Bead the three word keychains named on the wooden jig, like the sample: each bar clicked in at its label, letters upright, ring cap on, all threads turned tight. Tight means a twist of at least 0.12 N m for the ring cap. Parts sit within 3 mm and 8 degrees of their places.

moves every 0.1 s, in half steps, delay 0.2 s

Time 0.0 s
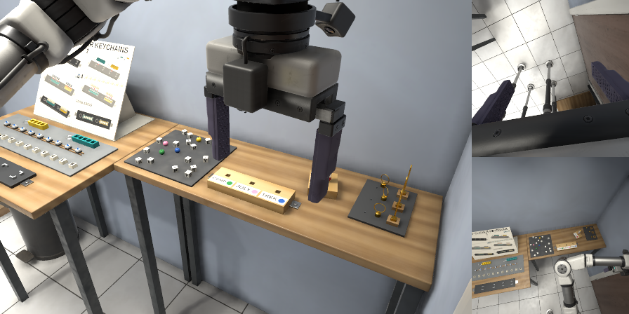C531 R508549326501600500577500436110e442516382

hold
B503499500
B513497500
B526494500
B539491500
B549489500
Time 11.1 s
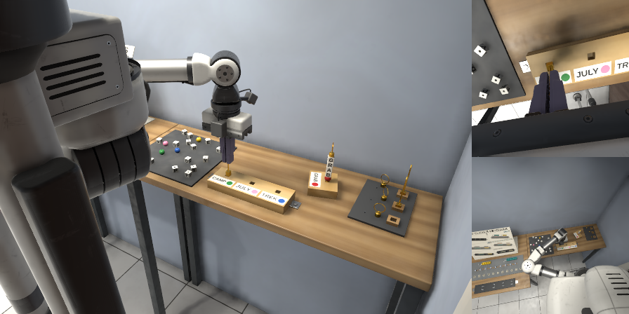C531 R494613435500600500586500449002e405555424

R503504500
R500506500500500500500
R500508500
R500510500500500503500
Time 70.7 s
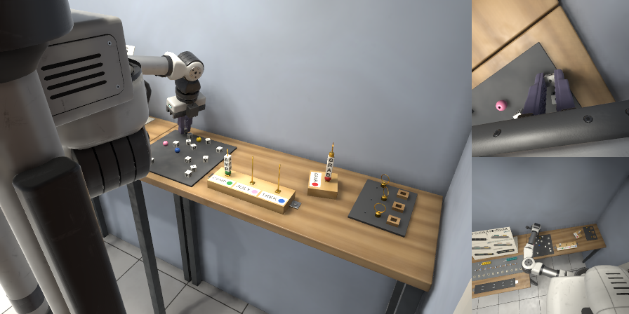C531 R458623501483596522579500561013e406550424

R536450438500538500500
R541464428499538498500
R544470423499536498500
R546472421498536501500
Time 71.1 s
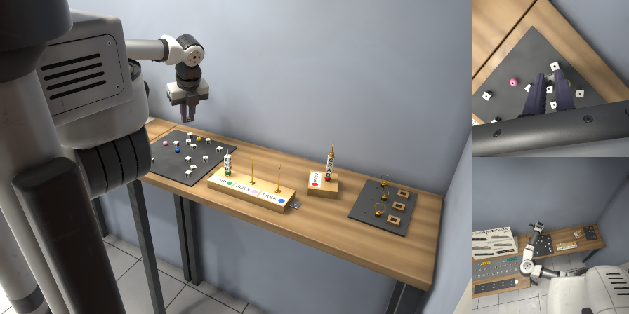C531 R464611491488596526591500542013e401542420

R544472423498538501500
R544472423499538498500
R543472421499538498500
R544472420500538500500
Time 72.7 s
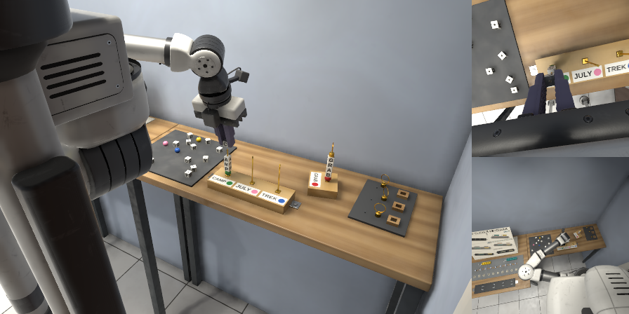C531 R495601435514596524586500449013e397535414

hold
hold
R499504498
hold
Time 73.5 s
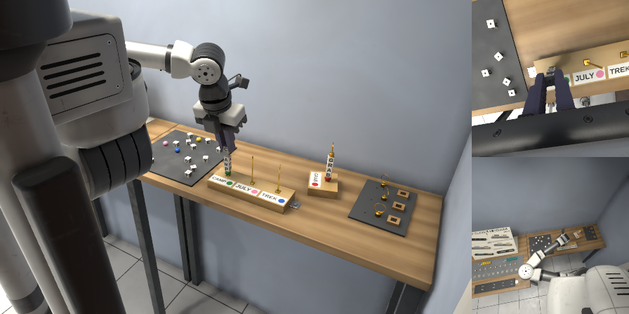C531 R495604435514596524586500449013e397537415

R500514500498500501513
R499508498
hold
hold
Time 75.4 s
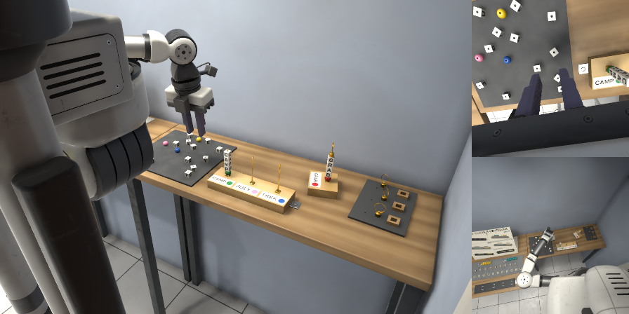C531 R471604457507599513589500454026e388539407

R423528574491494505500
R425536572491494505500
R433546566491494505500
R456554543494496505500
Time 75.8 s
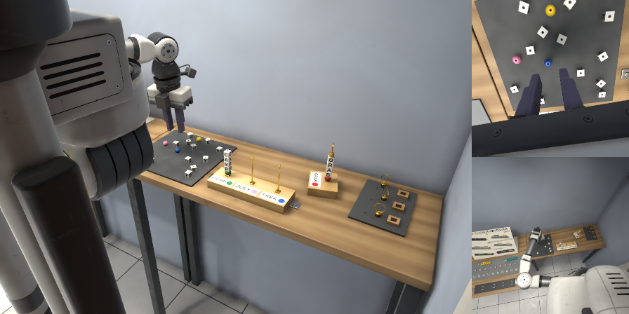C531 R455610473503600506591499458026e388543407

R477556520495498504500
R492536507
hold
hold
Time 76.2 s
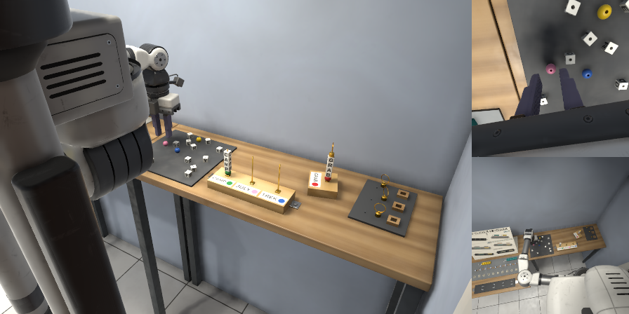C531 R445620482501600500592500460026e390548411

hold
R506502498
R509506498
R507520499
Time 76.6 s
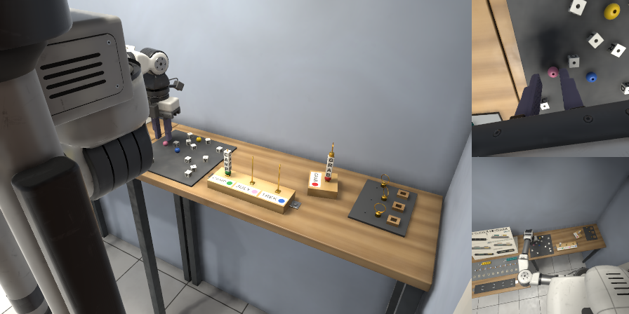C531 R445622483500600500592500461026e390549411

R503530500e503520503
R500524500e500520503
hold
R500498500
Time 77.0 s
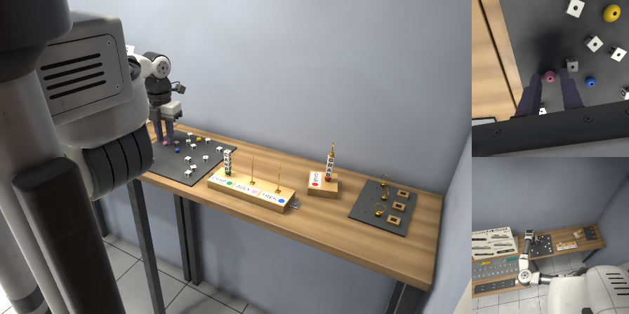C531 R446626482500600500592500461026e391551412

R500504497500500500474
hold
hold
hold
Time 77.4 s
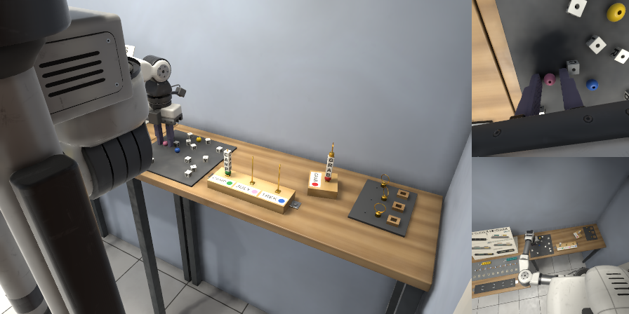C531 R446627482500600500592500461026e391553412

hold
hold
hold
hold
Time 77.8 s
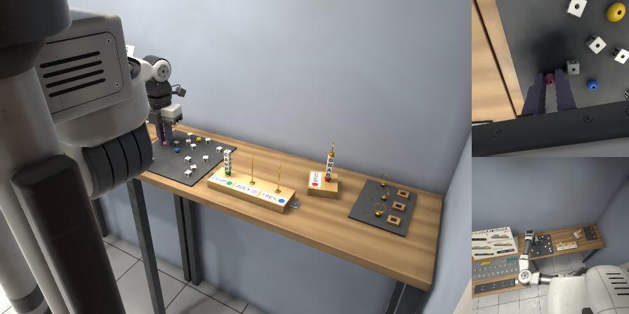C531 R446627482500600500592500461014e391553412

R502470499
R506440495
R526426478500502500500
R547434457498504501500
R567450443498504501500
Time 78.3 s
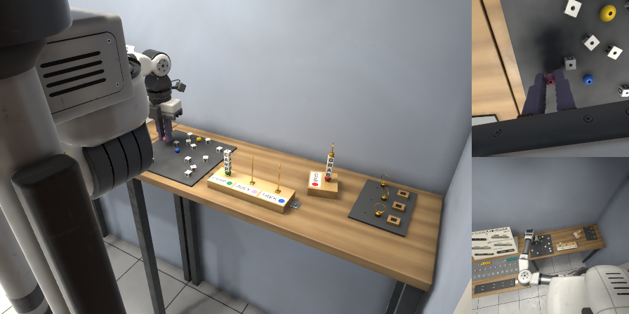C531 R446621482500600501592500461014e390549411

R574464436499504498500
R576472432499504498500
R576472432499504498500
R578472431498504501500
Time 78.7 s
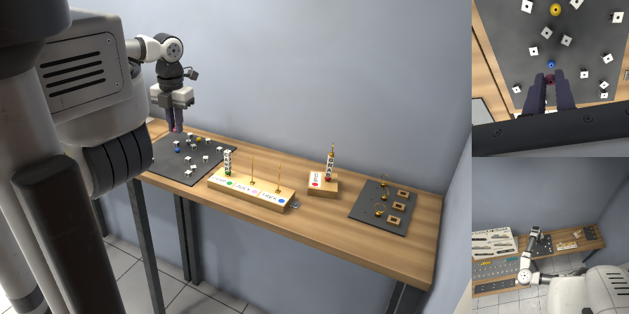C531 R459610471500600501591500458014e391542411

R579470432498504501500
R577472434500504500500
R575472433499504498500
R575472433499506498500
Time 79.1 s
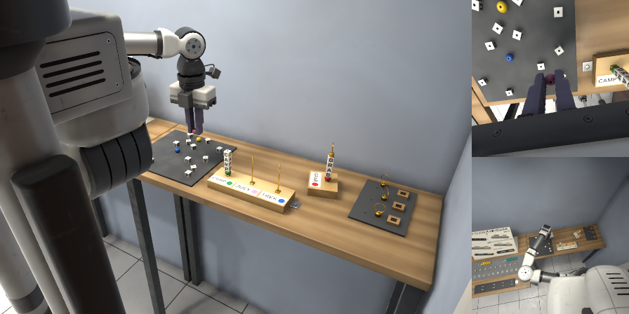C531 R475604457499600500590501456014e395537414

R577470434
R577472434500504500500
R576472432500504500500
R576480432499504498500
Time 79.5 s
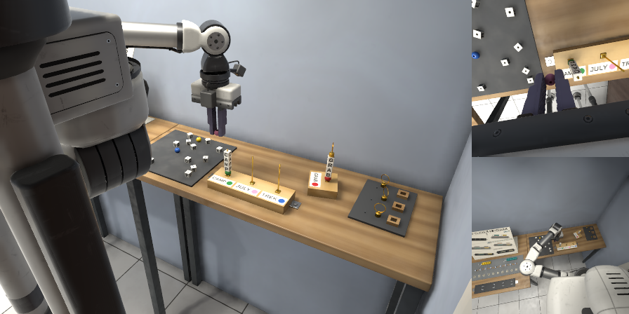C531 R490598443500600500588500453014e403533420

R573492438499504498500
R550522454
R527546477500502500500
R511546491
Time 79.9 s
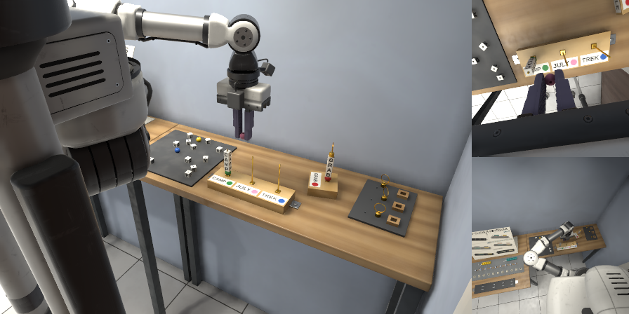C531 R506594429500600500587500450014e416529426

R503532497500502500500
R500520500
R500516500
R500510500
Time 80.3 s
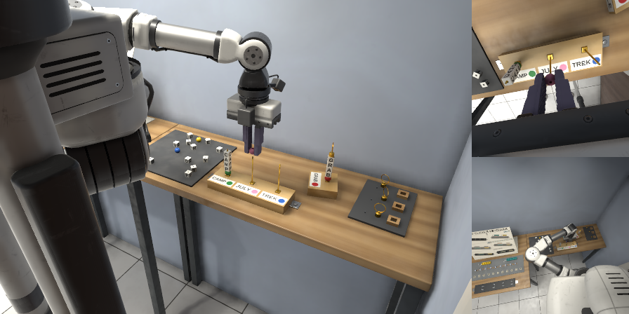C531 R510602426500600500586500449014e420532429

hold
hold
hold
R500528500
R500558500
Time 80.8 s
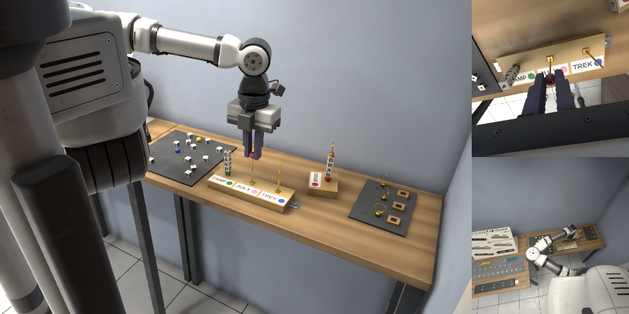C531 R510604426500600500586500449014e420533430

R500574500
R500570500
R499554498
R499534498500500500512
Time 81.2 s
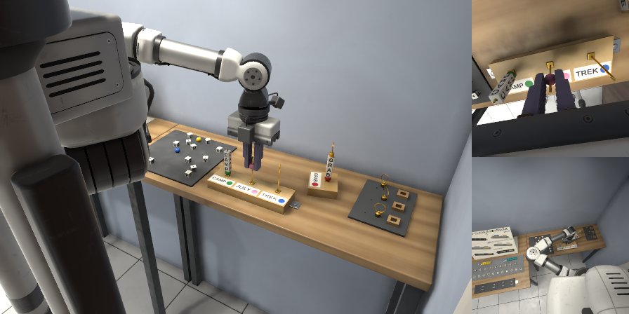C531 R510614426500600500586500449014e421538431

R500516500
hold
hold
hold
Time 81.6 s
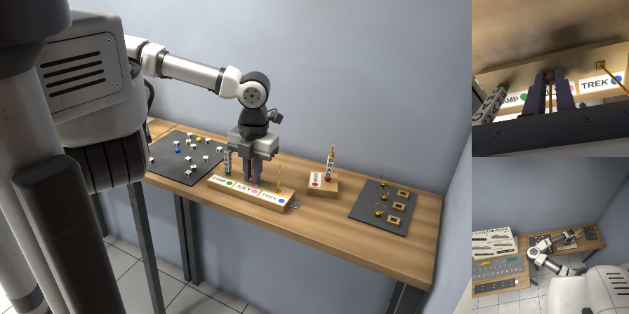C531 R510622426500600500586500449014e422542432

hold
R500470500500496500500
R500438500500494500500
R498412501500488500500
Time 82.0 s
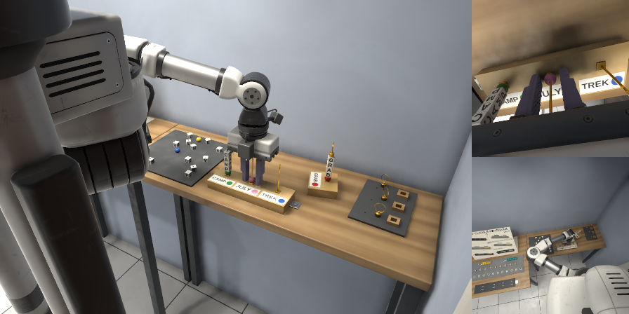C531 R510622426500600500586500449026e422542432

R494408505500482500497
R475420526500480500500
R457442548500480500500
R438474563498480501500
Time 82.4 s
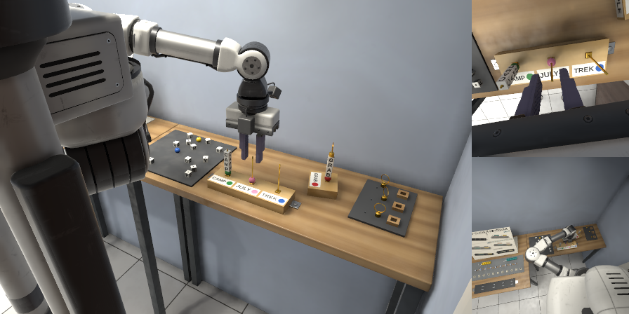C531 R509604427500600501591500458026e420534430

R431502570498480501500
R431520573500480500500
R431524573500480500500
R432532569500480500500
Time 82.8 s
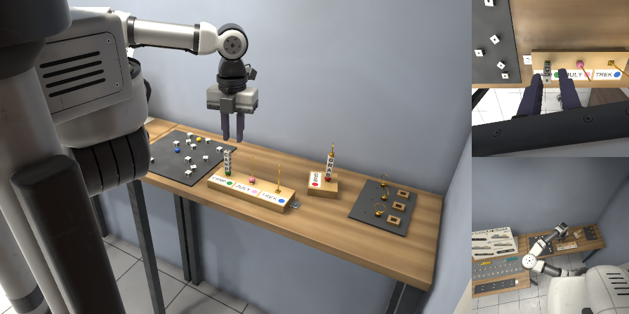C531 R496600440500600500596500471023e409531423

R435544566501480502500
R448562556501480502500
R460576542500482500500
R475574524500484500500
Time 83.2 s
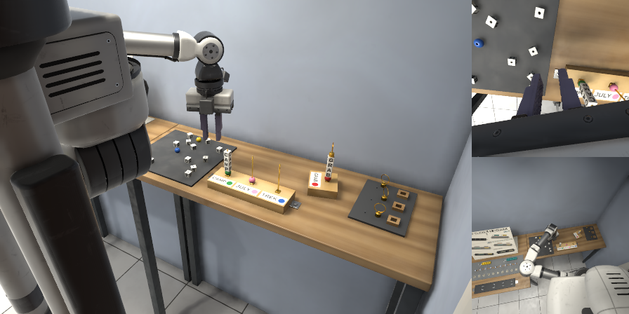C531 R483608454500600500599500486023e401536419

R491560511503488500500
R498532501
R500512500
R500500500500500500500
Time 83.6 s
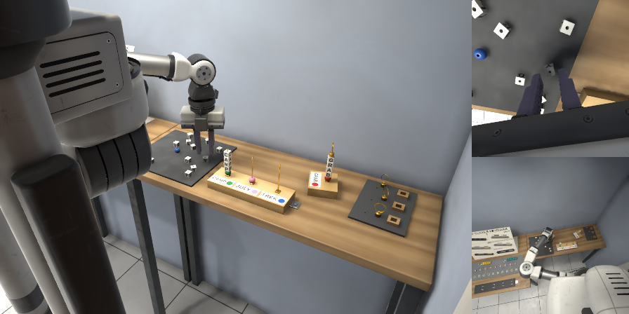C531 R478622459500600500600500496023e399543419

R500500500
hold
R498508501
R498516501500498500500
R500522503
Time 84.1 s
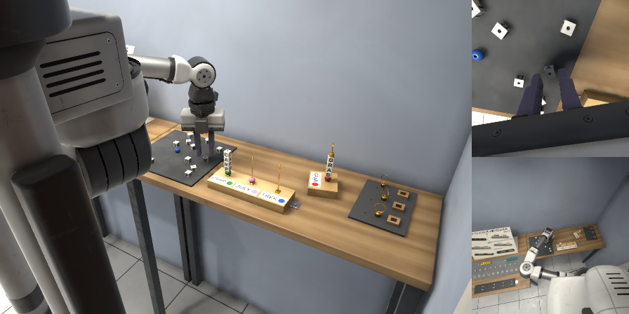C531 R478622459500600500600500496023e399544419

R501522502
R500514500
R500506500
hold
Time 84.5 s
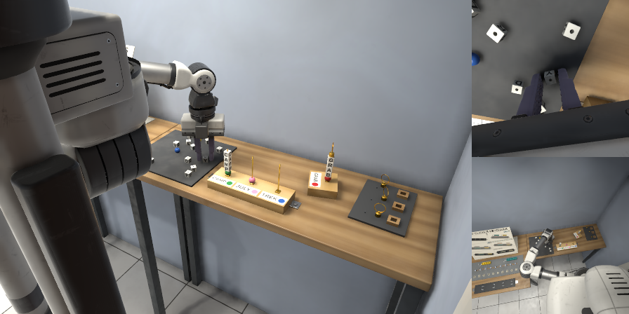C531 R478627459500600500600500497023e400546419

R500500500500500500477
hold
hold
hold
hold
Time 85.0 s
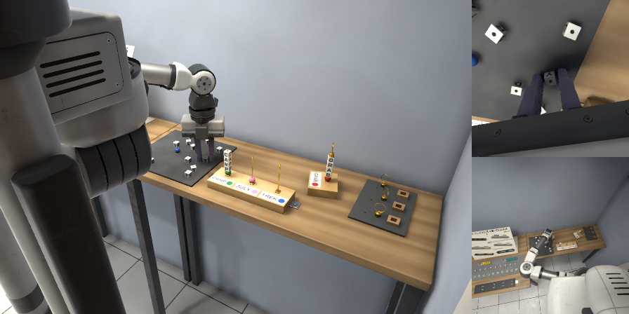C531 R478627459500600500600500497016e400546420

hold
R500470500500504500500
R503440497500508500500
R515420484500514500500
R529418470500520500500
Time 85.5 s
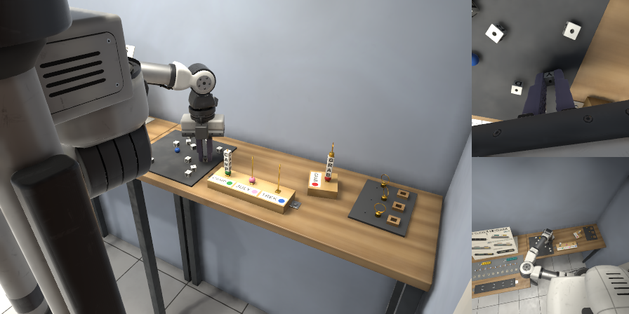C531 R478625459500600500600500496013e399545419

R545426454500524500500
R556440442500524500500
R563452435500524500500
R565456434498524501500
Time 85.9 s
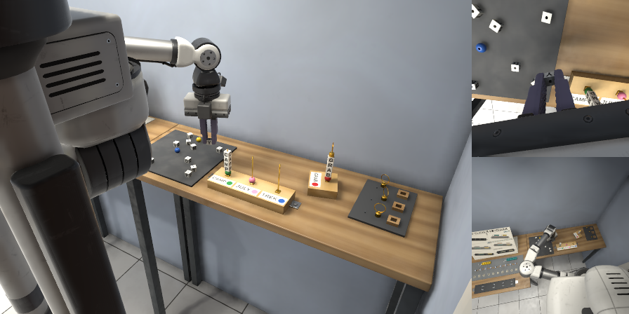C531 R484609453500600500599500483013e401537419

R566458433497524500500
R565462431499524498500
R565470431500524500500
R563484435500522500500
